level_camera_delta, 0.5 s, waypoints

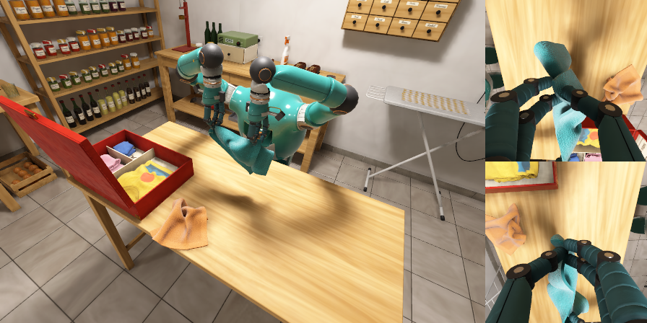R -83 426 735, 1 100 0, 50 -1 87, 0, tips 0 -8 145, 12 5 147, -12 4 146. L 65 432 645, 0 100 1, -50 1 -86, 3, tips 0 3 144, 12 -24 147, -12 -9 148. Base. Camera 714, 3 63 78, 100 -5 0

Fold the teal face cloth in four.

R500500500t500519490i500484492m500484492 L500500500500500500497t500484491i500500500m500519491
